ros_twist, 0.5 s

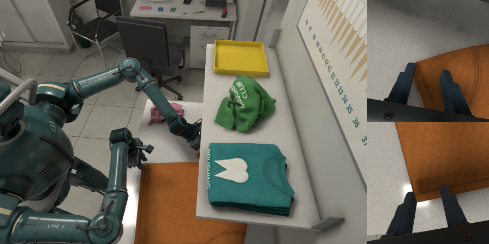R 386 77 962, 25 1 -97, 8 -100 1, 35. L 675 195 960, 70 7 -71, 8 -100 -2, 37. Base. Camera 583 -357 1813, -4 62 -78, 100 6 0

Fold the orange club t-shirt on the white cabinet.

right_twist: {linear: {x: -0.003, y: 0.000, z: -0.032}, angular: {x: 0.00, y: 0.00, z: 0.00}}
right_gripper: {position: 0.035}
left_twist: {linear: {x: 0.010, y: -0.006, z: -0.036}, angular: {x: 0.00, y: 0.00, z: 0.00}}
left_gripper: {position: 0.037}
cmd_vel: {linear: {x: 0.000, y: 0.000}, angular: {z: 0.000}}
